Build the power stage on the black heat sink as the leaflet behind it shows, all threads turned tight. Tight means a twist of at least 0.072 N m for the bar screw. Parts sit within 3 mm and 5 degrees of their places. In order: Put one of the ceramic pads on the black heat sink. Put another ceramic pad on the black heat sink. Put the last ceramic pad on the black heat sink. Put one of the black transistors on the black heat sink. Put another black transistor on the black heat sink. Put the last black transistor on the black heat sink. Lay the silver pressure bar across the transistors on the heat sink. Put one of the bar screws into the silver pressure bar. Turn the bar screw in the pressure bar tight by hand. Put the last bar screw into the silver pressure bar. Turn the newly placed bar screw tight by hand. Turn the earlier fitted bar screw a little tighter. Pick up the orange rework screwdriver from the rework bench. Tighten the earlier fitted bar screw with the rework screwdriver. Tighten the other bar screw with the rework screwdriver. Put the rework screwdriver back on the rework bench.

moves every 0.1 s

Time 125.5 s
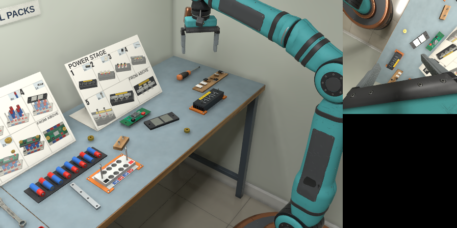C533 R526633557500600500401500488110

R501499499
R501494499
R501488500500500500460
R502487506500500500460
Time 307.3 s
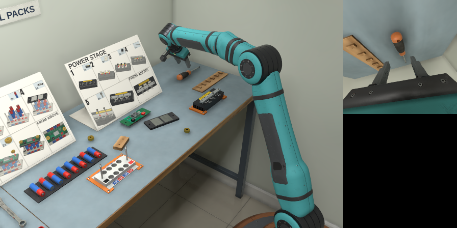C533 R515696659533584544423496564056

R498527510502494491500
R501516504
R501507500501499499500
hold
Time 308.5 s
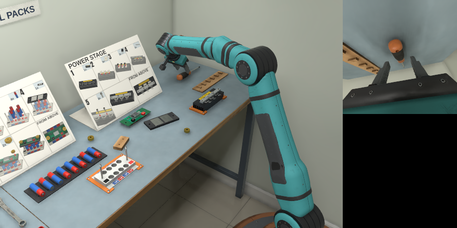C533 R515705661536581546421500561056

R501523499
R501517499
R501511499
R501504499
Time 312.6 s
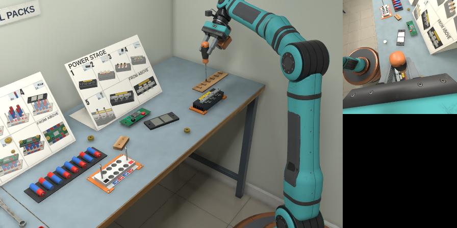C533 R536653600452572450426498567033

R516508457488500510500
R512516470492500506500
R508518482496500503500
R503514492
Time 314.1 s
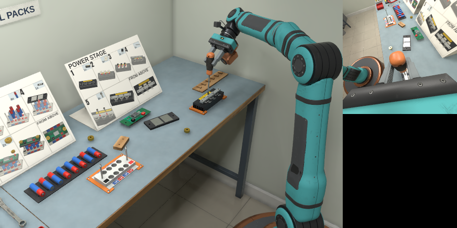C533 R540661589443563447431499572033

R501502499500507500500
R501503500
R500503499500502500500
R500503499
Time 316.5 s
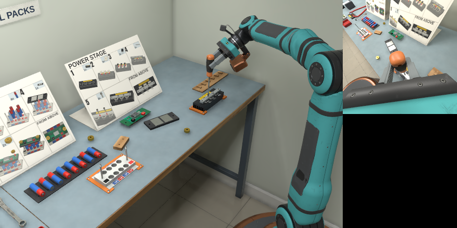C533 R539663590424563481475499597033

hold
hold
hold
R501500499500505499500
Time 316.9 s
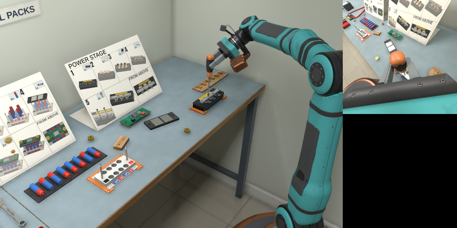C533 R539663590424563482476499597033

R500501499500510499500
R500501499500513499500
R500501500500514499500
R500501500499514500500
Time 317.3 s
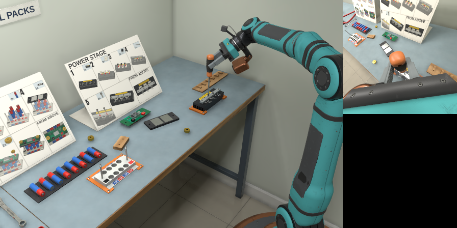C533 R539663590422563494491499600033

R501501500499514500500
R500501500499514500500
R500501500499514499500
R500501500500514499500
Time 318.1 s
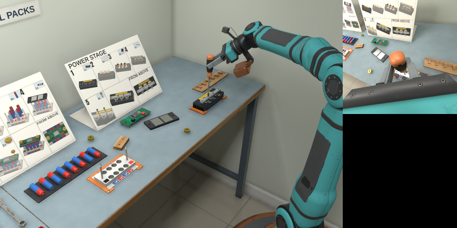C533 R539663591424563514517499598033

R501500499499501500500
hold
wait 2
R500497499500499500500
R501494500500497500500
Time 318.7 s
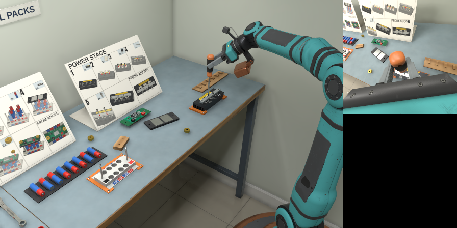C533 R539663591423563514518499598033

R503489502500495500500
R505487505500493500500
R507490507500490500500
R509494509500488500500
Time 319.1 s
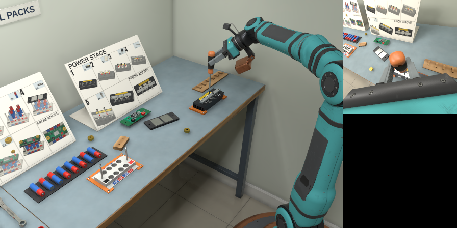C533 R541659593423563508510499600033

R510497510500486500500
R510499511500486500500
R509501510500489500500
R508503508500493500500
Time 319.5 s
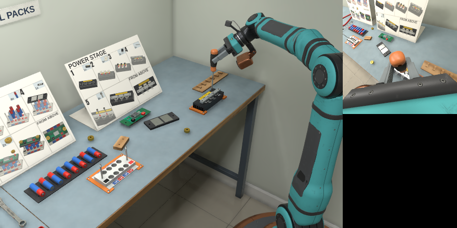C533 R544659597423563495493499600033

R506502504
R503501501
hold
hold
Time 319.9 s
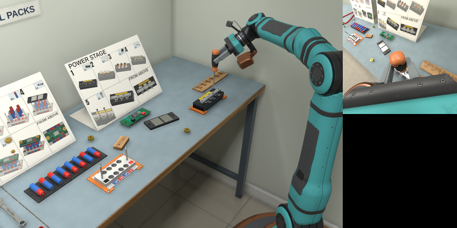C533 R545660598423563493490499600033

hold
hold
hold
R499499499
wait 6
R501499499500501500500
R501501500500503500500
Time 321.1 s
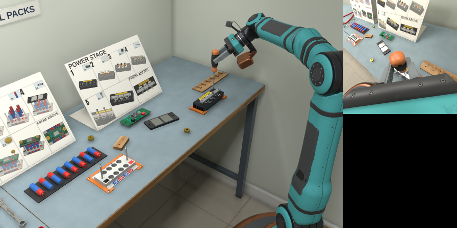C533 R545661598423563493491500600033

R502503500501504501500
R501504499
R501503499
R500503499
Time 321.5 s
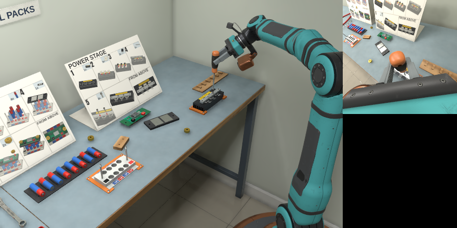C533 R545662598422563496494499600033

R500502499
hold
hold
hold
R500500500500506500500
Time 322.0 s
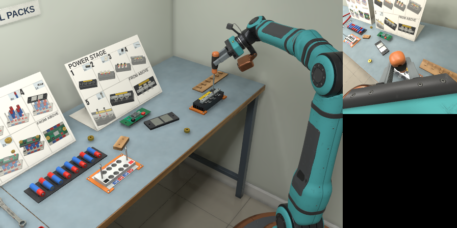C533 R545663598422563496494499600033

R500500500500511500500
R501500500500514500500
R501501500500515500500
R501501500500515499500
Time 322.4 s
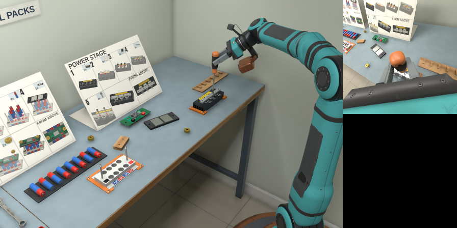C533 R546663599422562508509499600033

R500501500500515499500
R500501500499515499500
R500501500499515499500
R501501500499515500500
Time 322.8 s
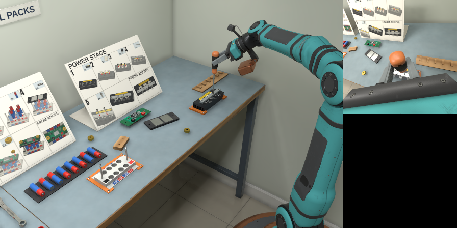C533 R545663599425562522528499596033

R501500500500515500500
R501500500499515500500
R500500500499515499500
R501500500499515500500
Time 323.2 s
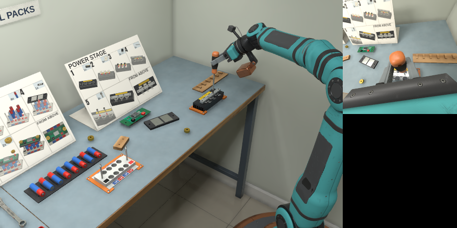C533 R546663599430562536545499589033

R501500499500515500500
R501500499500515500500
R501500499500515500500
R500500500499515500500
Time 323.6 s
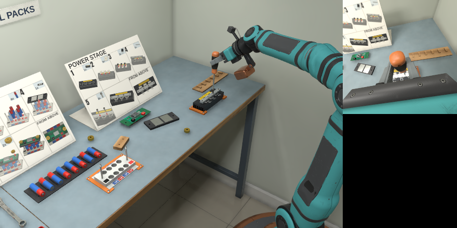C533 R546663599438562548561499580033

R501500500499514500500
R500500500499509500500
hold
hold
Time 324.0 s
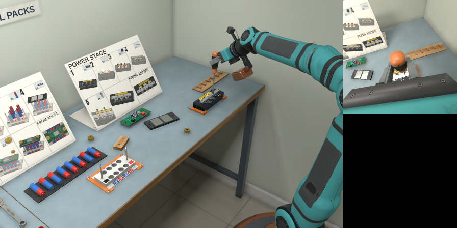C533 R546663600445562555570499571033

R500500499500501500500
hold
hold
hold
R500497499
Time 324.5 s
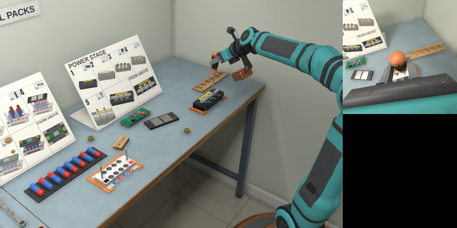C533 R546663600445562556570499571033

R500495499
R500492500
R499489501
R495484509500497496500
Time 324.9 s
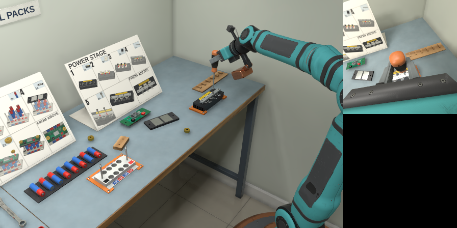C533 R546661600445563555571499571033

R491480518500493492500
R486483527501490487500
R483490532501488485500
R482498532502487484500
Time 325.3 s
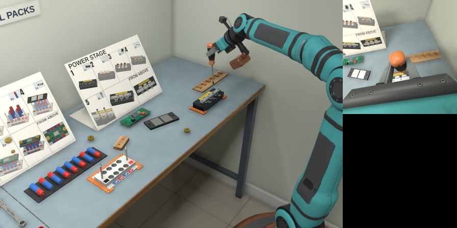C533 R541656608449570550562489578033

R484503531501486484500
R485506528502486484500
R486507526501487483500
R487508525501487483500
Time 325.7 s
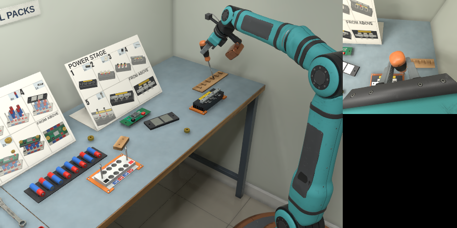C533 R535658619456579543544477587033

R488509524501487483500
R489510523502487484500
R489510521502487484500
R490510520501487483500
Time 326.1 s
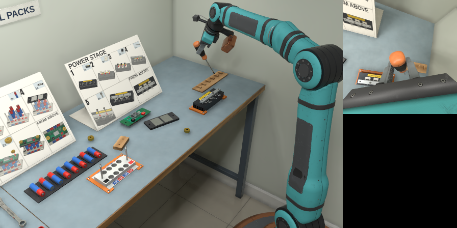C533 R531662628467587538523468592033

R490511520501486483500
R490512520501486483500
R491512520501487483500
R492512519501487483500
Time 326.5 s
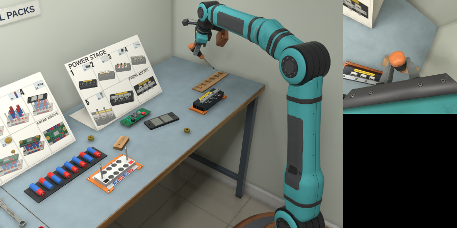C533 R527667636481592534499465594033

R491514519501487483500
R492515518501487483500
R492515518502487483500
R492516517502487484500
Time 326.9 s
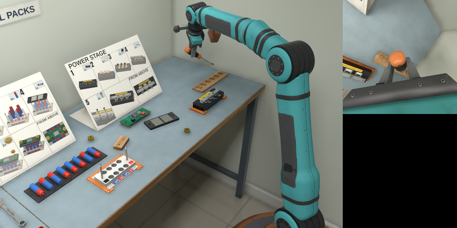C533 R524672643496594533476467591033

R492517517501486484500
R493518517501487483500
R493519517501487483500
R493521516501487483500
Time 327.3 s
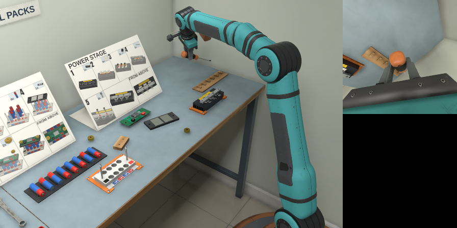C533 R520680649510593535454473585033

R493521516501486483500
R493524516501486483500
R493526515502487483500
R494530514502487483500
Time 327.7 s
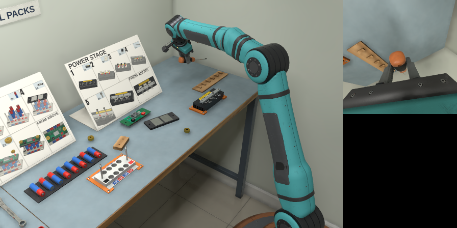C533 R517689655523589539436484575033

R495532513502487483500
R495536512501488484500
R496537509501489486500
R498533506501493491500
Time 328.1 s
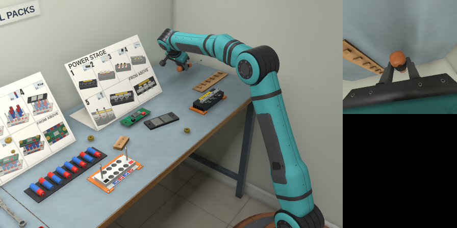C533 R515702660534583545423497564033

R500525502500496496500
R500514500
hold
hold
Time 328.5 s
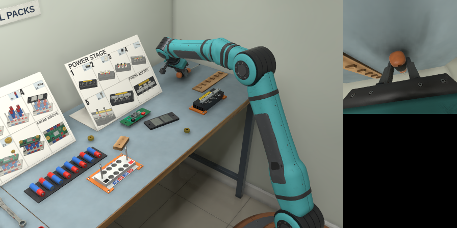C533 R515709661535582546421500561033

R501498499501500500500
hold
hold
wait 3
R502497500
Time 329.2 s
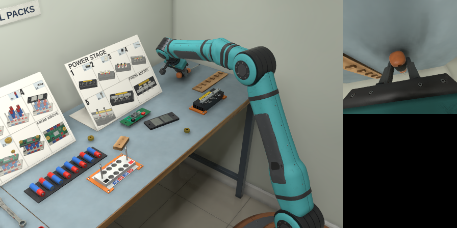C533 R515709661535581546421500561033

hold
hold
hold
R501501499
R501504499
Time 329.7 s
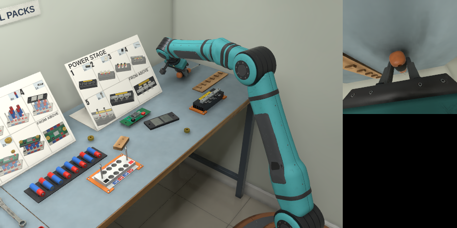C533 R515710661535581546421500561033

R501506499
R501505499
R501504499
R501503499
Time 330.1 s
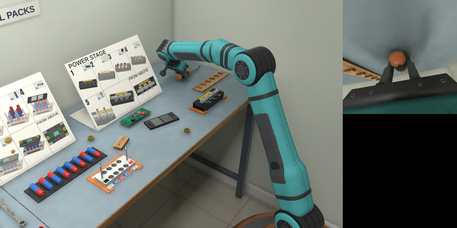C533 R515712661535581546421500561033

hold
hold
hold
R501498499500500500523
hold
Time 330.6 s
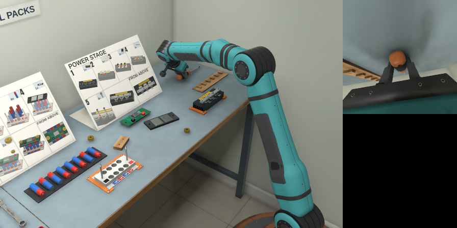C533 R515713661535581546421500561034

hold
hold
R501495500
R501488500
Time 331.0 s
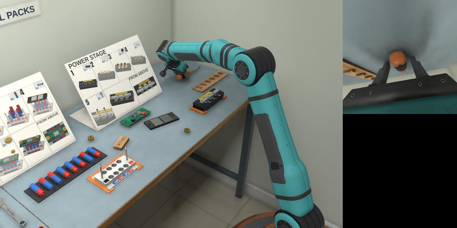C533 R515712661535581546421500561056

R502474499
R503458497
R507446492499499503500
R512442486496498508500
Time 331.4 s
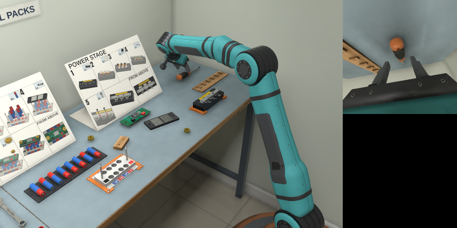C533 R516700660535582546420500561056

R518443479494496514500
R524447472492494518500
R527453467492493521500
R529459465493493521500
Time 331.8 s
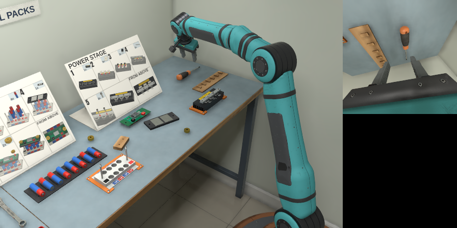C533 R523681651515591540418489556056

R526467468494494518500
R521474474495495514500
R517479480496496510500
R515481482497497508500
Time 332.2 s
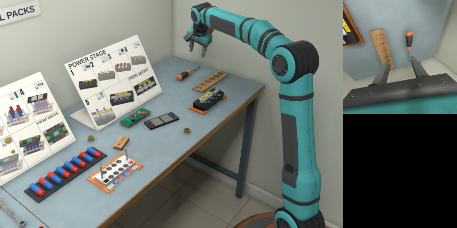C533 R531671642494594534418476551056

R514480483498498507500
R513481485499498506500
R510486489499499504500
R506492494
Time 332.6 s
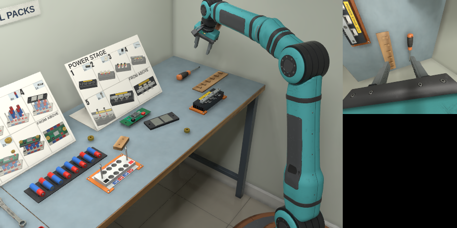C533 R536665636486594532418471550056

R502497497
hold
hold
hold
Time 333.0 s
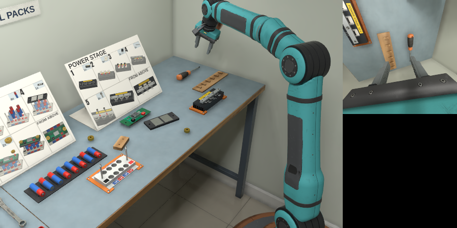C533 R536665636486594531418471550056

hold
hold
hold
hold
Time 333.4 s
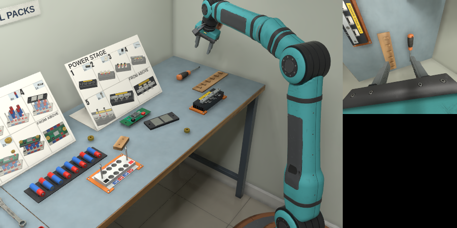C533 R536665636486594531418471550056

done
